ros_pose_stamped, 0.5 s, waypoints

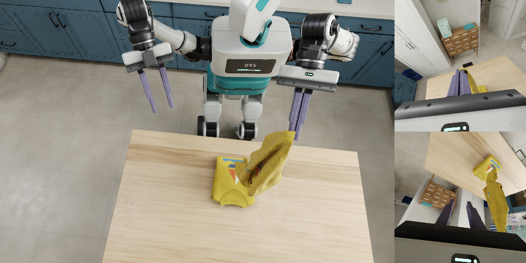R 467 -323 508, 65 23 -72, -36 93 -3, 40. L 579 26 563, 79 -13 -59, -23 -97 -10, 2. Base. Camera 831 -217 1155, -40 0 -92, -1 100 0
right_pose: {position: {x: 0.4673, y: -0.3233, z: 0.5081}, orientation: {x: -0.177, y: 0.911, z: 0.057, w: 0.368}}
right_gripper: {position: 0.0400}
left_pose: {position: {x: 0.5793, y: 0.0257, z: 0.5635}, orientation: {x: 0.884, y: -0.125, z: 0.450, w: 0.007}}
left_gripper: {position: 0.0020}
base: {forward: 0.0000, left: 0.0000, turn_left: 0.000}

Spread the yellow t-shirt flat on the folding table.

right_pose: {position: {x: 0.4671, y: -0.3233, z: 0.5081}, orientation: {x: -0.177, y: 0.911, z: 0.057, w: 0.368}}
left_pose: {position: {x: 0.5798, y: 0.0317, z: 0.5626}, orientation: {x: 0.890, y: -0.101, z: 0.445, w: 0.011}}
left_gripper: {position: 0.0000}
